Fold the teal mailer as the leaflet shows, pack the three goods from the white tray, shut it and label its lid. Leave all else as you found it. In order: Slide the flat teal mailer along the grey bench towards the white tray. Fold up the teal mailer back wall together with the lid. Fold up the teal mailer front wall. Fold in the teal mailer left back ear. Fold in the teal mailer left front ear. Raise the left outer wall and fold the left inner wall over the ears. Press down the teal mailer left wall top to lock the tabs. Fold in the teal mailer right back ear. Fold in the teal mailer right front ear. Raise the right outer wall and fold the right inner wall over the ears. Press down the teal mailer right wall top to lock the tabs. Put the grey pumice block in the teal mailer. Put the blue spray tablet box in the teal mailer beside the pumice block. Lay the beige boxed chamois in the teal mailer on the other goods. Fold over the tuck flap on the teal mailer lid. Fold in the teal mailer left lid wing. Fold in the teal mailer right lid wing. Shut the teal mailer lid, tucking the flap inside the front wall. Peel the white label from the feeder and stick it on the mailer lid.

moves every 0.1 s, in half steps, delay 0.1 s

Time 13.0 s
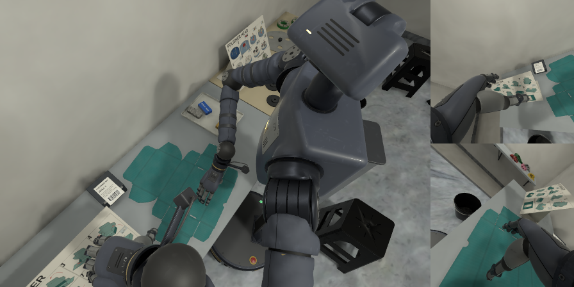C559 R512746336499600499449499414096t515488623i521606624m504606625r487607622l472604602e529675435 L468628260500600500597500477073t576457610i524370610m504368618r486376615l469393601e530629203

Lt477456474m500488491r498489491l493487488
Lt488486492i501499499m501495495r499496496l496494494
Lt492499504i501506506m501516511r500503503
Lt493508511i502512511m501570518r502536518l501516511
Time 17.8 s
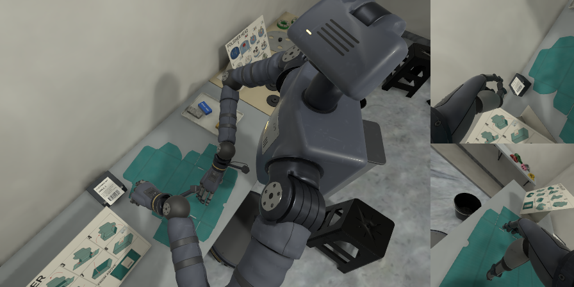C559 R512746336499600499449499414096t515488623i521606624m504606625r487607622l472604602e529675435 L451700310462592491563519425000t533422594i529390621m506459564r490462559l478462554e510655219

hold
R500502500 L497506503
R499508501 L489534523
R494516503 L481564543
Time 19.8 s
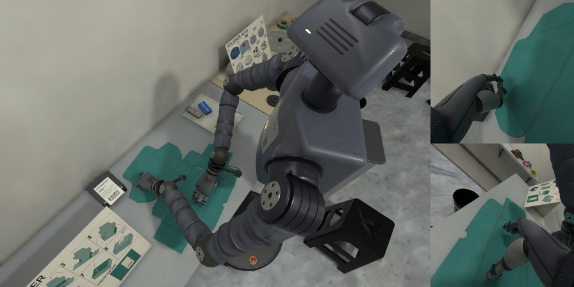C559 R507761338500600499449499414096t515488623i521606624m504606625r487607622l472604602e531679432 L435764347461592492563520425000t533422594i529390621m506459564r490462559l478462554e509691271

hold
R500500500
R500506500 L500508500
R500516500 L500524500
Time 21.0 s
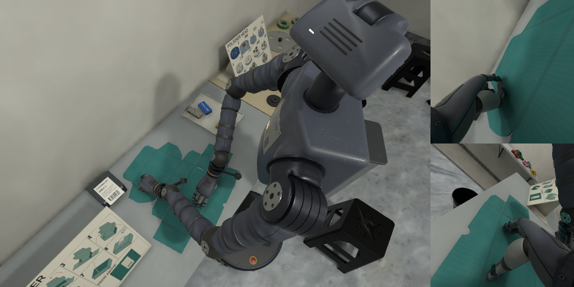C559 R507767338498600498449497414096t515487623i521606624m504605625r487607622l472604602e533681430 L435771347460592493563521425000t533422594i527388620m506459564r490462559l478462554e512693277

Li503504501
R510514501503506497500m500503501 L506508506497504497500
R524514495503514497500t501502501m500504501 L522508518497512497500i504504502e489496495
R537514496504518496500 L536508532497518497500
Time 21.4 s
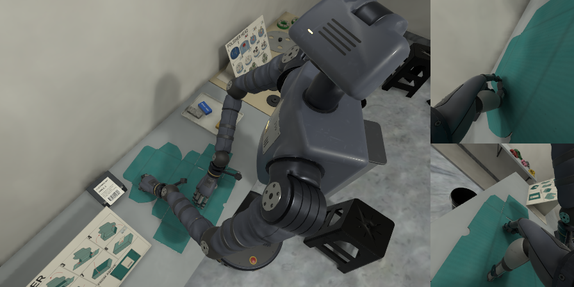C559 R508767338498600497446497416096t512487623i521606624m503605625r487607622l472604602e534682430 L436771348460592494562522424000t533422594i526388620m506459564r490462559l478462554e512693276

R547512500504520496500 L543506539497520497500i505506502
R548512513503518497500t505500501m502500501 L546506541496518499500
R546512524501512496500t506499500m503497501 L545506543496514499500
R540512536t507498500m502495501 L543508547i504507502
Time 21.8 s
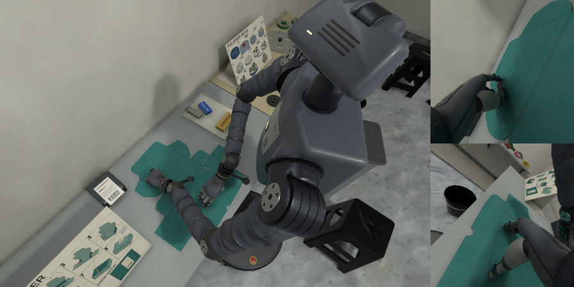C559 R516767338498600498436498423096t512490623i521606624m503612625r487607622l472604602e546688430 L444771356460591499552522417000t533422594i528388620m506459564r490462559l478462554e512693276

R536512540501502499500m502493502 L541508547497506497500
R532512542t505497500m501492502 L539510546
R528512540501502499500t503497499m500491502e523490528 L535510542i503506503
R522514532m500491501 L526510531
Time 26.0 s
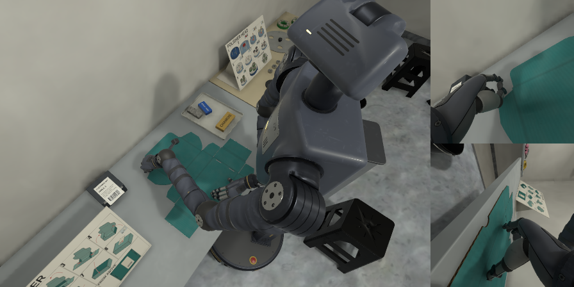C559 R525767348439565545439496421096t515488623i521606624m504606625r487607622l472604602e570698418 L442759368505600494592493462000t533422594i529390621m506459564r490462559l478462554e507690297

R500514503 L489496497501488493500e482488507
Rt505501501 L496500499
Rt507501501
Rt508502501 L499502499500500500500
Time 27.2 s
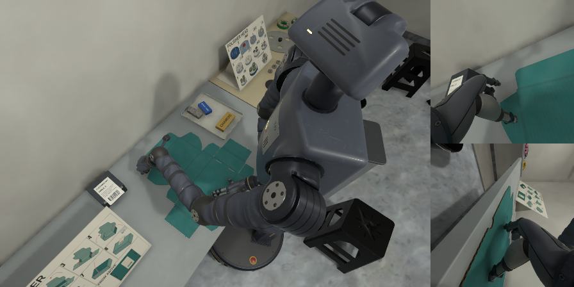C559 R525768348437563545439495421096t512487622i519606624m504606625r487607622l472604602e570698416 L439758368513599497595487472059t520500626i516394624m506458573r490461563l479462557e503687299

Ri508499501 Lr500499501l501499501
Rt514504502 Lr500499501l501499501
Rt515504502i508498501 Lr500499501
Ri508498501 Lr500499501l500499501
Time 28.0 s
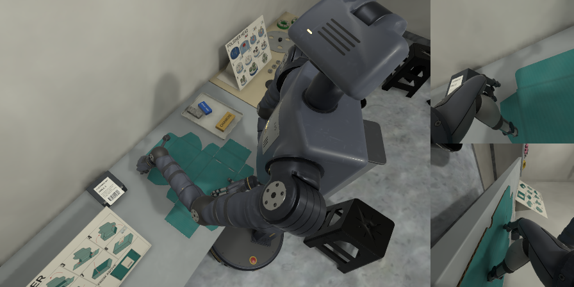C559 R524768348437563545439495421096t513486622i521605624m504606625r487607622l472604602e570698416 L439758368513599497595487472071t515512623i515396624m506456574r490460566l479461559e503687299

Rt517507502
Rt519507502
Ri508500500 Lt500488501i500507501
Rt518508502 L497504500t500484500i500512501
Rt517508502 L497506500t500484497i500512500
Rt516508502 L499506499t500487491i500507499
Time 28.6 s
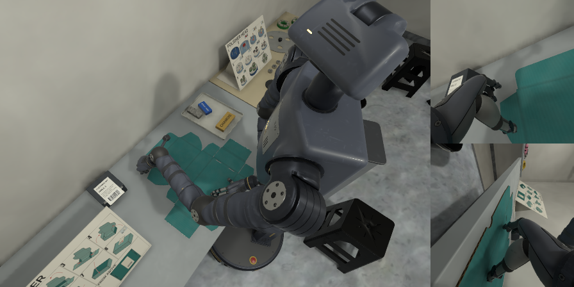C559 R524768348437563545439495421096t514486622i521605624m504606625r487607622l472604602e570698416 L439759368513599497595487472058t515503624i515403626m506456574r490460566l479461559e503687300

Ri508500500 L500506500t501487484i500508489
L500506500t500491487i500512482
Rt515507501 L499506501i501510484
L497506500t499495497i500503501
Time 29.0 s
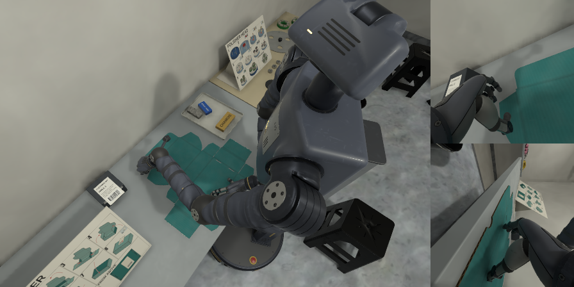C559 R524768348437563545439495421096t514486622i521606624m504606625r487607622l472604602e570698416 L439760368513599497595487472034t516486610i515418617m506456574r490460566l479461559e503687300

Rt514506501 L499506499t500499499i500497503e491496497
L500506500t500496500i500505497e489494495
Rt513505501 L499506499t501488499i503516489m501500497r500499498l500500498e491496497
Rt512505501 L499506499t500501500i499498498m501500500r499500500l500500501e496498502
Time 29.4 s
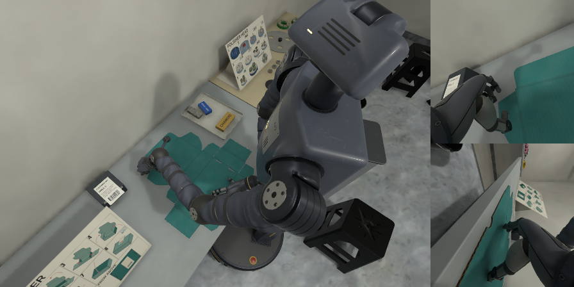C559 R524768348437563545439495421096t513486622i521606624m504606625r487607622l472604602e570698416 L439761368513599496595487472029t516483607i515421613m506456574r490460566l479461559e502686300

Rt510505501 L499508499t501502499i500497499m500500501r500500501l500500501e499500501
Rt506505501 Lt500508500i499492501
Rt509505501 L500506500
Rt503505501 L500506500
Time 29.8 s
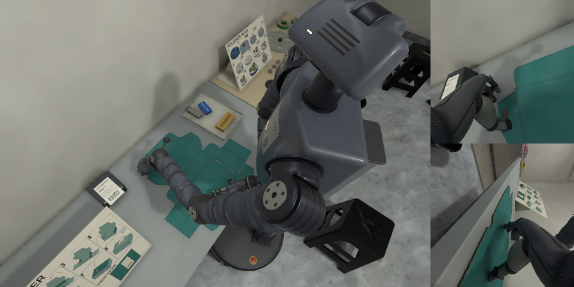C559 R524768348437563544439494421096t512487621i521606624m504606625r487607622l472604602e570698416 L439762368513599497595487472027t516482607i516424608m506456574r490460566l479461560e502686300

Rt502505501 L499506499
Rt505505502
Rt507504502
Rt504504502
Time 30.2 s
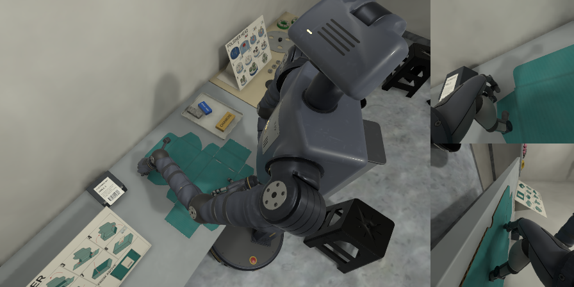C559 R525768348437563544439493421096t511488621i521606624m504606625r487607622l472604602e570698416 L439763368513599497595487472030t516484607i516423608m506456574r490460566l479461560e502686300

Rt507504501
L500508500
R501516501t503505501 L500520500e492492506
R501518501t508504502 L499532499e485488510
R501518501t507504502 L497536497e486486514
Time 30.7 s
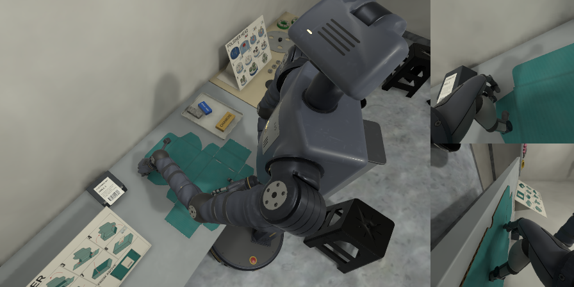C559 R525768348437563544439493421096t510488621i521606624m504606625r487607622l472604602e570698416 L440765368513599497595486472030t516484607i516423608m506456574r490460566l479461560e501686301

R500518503t509504502 L498530496e490490516
L497516497e495494509
Ri510499500 L501506499
L513502495
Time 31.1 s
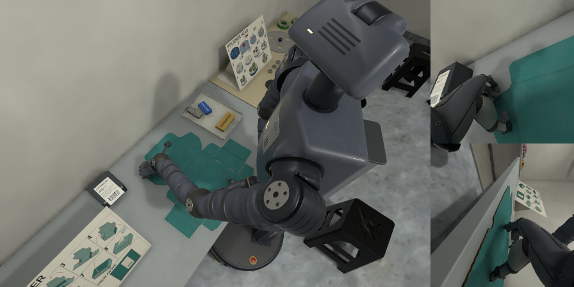C559 R525768348436563544439493421096t509487621i519606624m504606625r487607622l472604602e570698416 L439771367513599497595487472030t516484607i516423608m506456574r490460566l479461560e499683304

Ri511499500 L522502491
L525502491
Ri512500500 L524500492498498496500
L515490493497498492500
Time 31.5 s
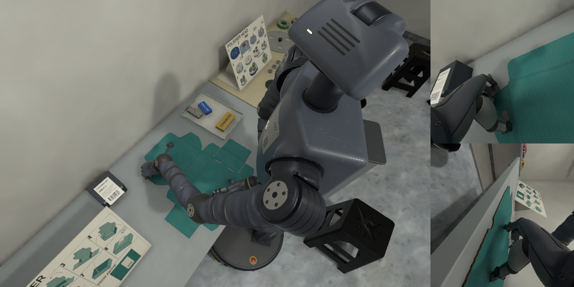C559 R525768348436563544439493421096t509487621i519605624m504606625r487607622l472604602e570698416 L443770367512599497595487472033t516484607i516417608m506456574r490460566l479461560e501686300

L511480494495500485500i501510498
L508472497495500482500i501514497
Ri512500500 L508466497494500480500i502516497
L511462494494500480500i502518496
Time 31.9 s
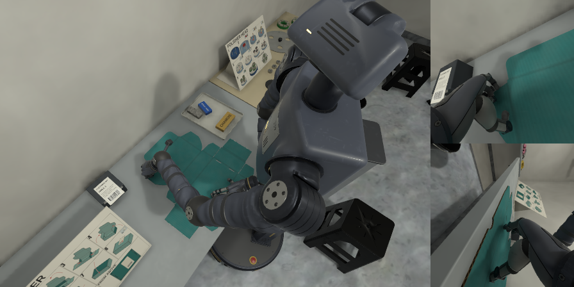C559 R525768348436563544439493421096t509487621i520605624m504606625r487607622l472604602e570698416 L444766366520598495594479473035t516484607i515412609m506456574r490460566l479461560e499685298

Ri513500499 L515458490495500485500i502519496
Ri513500499 L521454487497500489500i502520496
Ri513500499 L528450485497500492500i503520496
Ri513501499 L534446482497500489500i503520496e494500463
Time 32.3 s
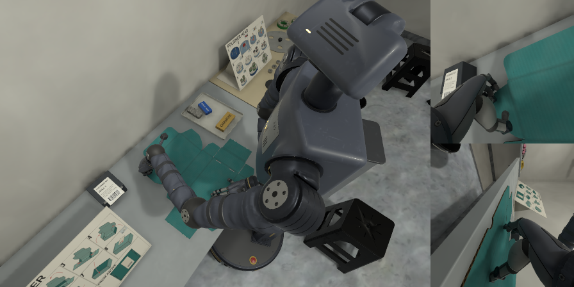C559 R525768347436564544439493421096t510487621i521605624m504606625r487607622l472604602e570698416 L445755365529595492592470474033t516484607i515416607m506456574r490460566l479461560e496683295

L539446479497500486500
R499520507i513502498 L542444479495502485500i502515497
Ri513503498 L534452482497502486500i500503500
Ri514503498 L510470490i498491503
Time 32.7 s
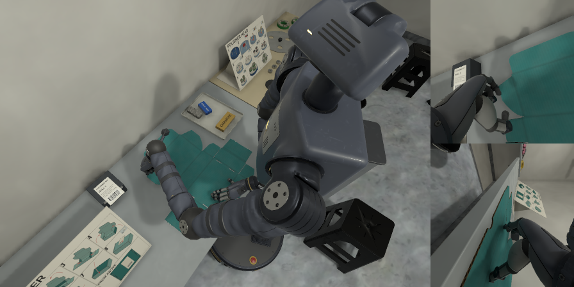C559 R525768347436563544439493421096t510487621i521605624m504606625r487607622l472604602e570698416 L452743361536593490590463475024t516484607i518434604m506456574r490460566l479461560e495683288

Ri514503498 L500492497498500496500i498488504
Ri514504498
Li499495501
Ri514504497
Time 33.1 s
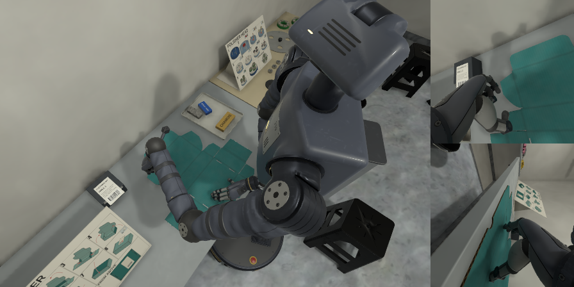C559 R525768347436563544438493422096t510487621i521606624m504606625r487607622l472604602e570698416 L454739359539592489588460475029t516484607i516424607m506456574r490460566l479461560e495683286

Ri514504497
Ri514504497 L494502500
hold
Ri514505497
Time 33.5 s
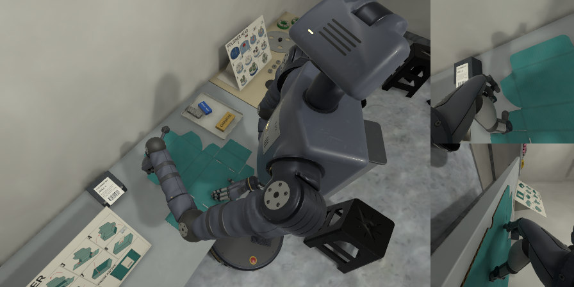C559 R525768348437563544438493422096t510488622i521606624m504606625r487607622l472604602e570698416 L454739359539592489588460475030t516484607i516422608m506456574r490460566l479461560e495683287

Ri514505497
Ri514505497
hold
Ri514506497
hold
Ri515506496
L490510502501500501500
L465532513505500515500
L443556528508500530500
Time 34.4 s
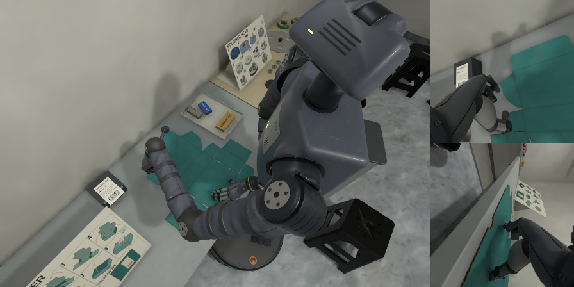C559 R525768348437563545438493422096t510488622i521607624m504606625r487607622l472604602e570698416 L453739360538592489588460475030t516484607i516422608m506456574r490460566l479461560e494683287

L440572531511500535500
L448578525509500534500
L468588516506500522500
L483586509
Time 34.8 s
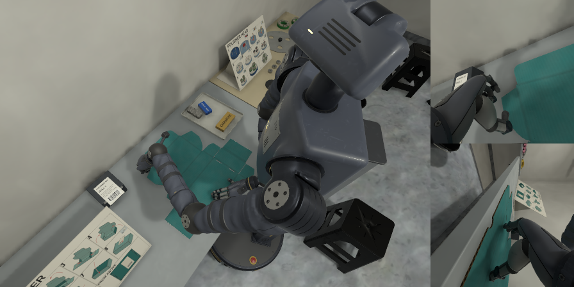C559 R525768348437563545438493422096t510488622i521607624m504606625r487607622l472604602e570698416 L441753366517598495595482473030t516484607i516422608m506456574r490460566l479461560e497684293

L492556503
Ri514506496
hold
hold
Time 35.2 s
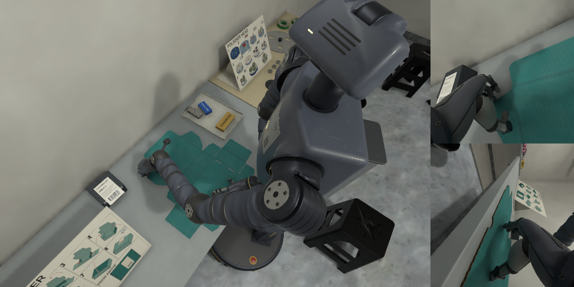C559 R525768348437563545438493422096t510488622i521607624m504606625r487607622l472604602e570698416 L439765367513599496595486473030t516484607i516422608m506456574r490460566l479461560e499684300

L499514499
L499526499
L500532500
L500530500e495492514
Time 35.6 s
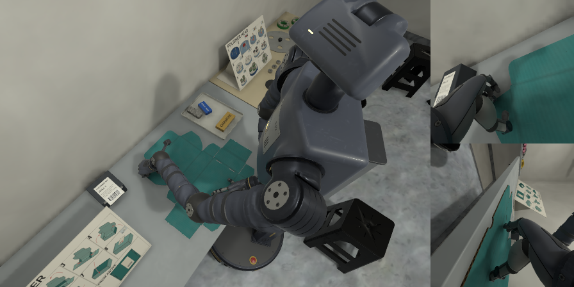C559 R525768348437563545438493422096t510488622i521607624m504606625r487607622l472604602e570698416 L439767367513599496595487473030t516484607i516422608m506456574r490460566l479461560e499684301

L500518500
L498508496
L508504494
Ri514506496 L520504491e502508474
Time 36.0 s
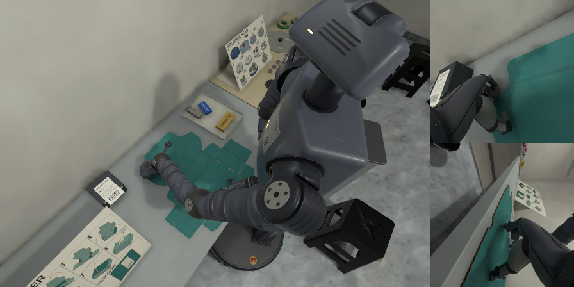C559 R525768348437563545438493422096t510488622i521607624m504606625r487607622l472604602e570698416 L440771367513599497595487473030t516484607i516422608m506456574r490460566l479461560e498683303

L528502491
Ri514506496 L527502490500500497500
L518494493497500492500i501506499
L511484494495500487500i502511499
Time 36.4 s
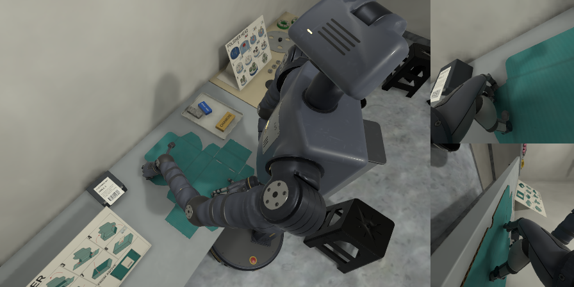C559 R525768348437563544438493422096t510488622i521607624m504606625r487607622l472604602e571698416 L444770366513599497595487473035t516484607i515413608m506456574r490460566l479461560e499685297

Ri514506496 L511474497497500483500i502514498
L510470496495500479500i502516498
L511466494494500480500i502518497
L514462494494502483500i502519497
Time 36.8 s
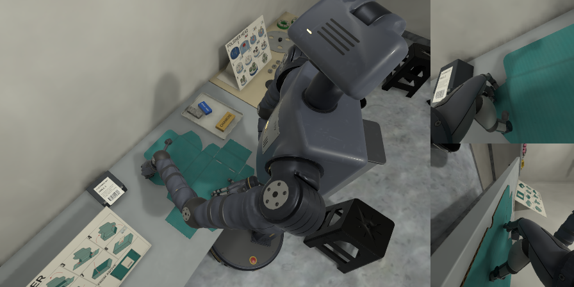C559 R525768348437564544438493422096t510488622i521608623m504606625r487607622l472604602e571698416 L445764365523597494594477474035t516484607i515413608m506456574r490460566l479461560e496683296

L520456491495502487500i502519497
L525452488498500490500i502516497
L524444487500500492500i501510498
L527442484498500490500m500500501e489494465
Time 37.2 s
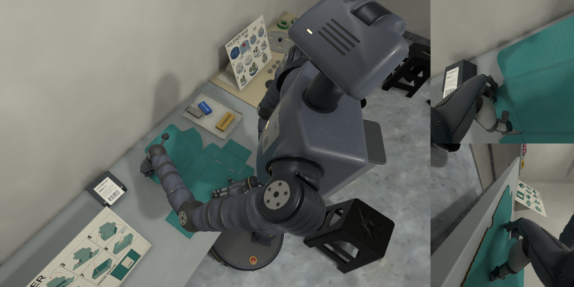C559 R525768348437563544438493422096t510488622i521608623m504606625r487607622l472604602e571698416 L447754363530595491591468474028t516484607i516425607m506457574r490460566l479461560e494682292

L529440481495500487500i501507498
L531442482497502486500i501505498
L520462491498502490500i500502499
Li500501499
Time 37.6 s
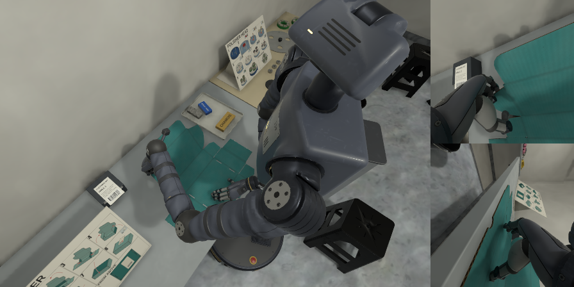C559 R525768348437563544438493422096t510488622i521608623m504606625r487607622l472604602e571698416 L453741359537592489589461475026t516484607i517429606m506457574r490460566l479461560e492681285

L499498501i500499500
Li500498500
Li499497500
Li499497500
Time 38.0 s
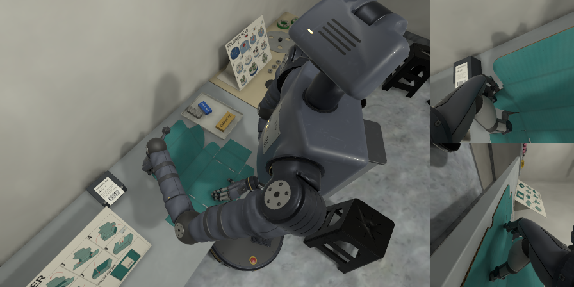C559 R525768348437563544438493422096t510488622i521608623m504606625r487607622l472604602e571698416 L455739359539592489588460475027t516484607i517427607m506457575r490460566l479461560e492681285

Ri513506496
Ri513506496 Li500499500
Ri513505497
Ri513505497 L507488490498500496500
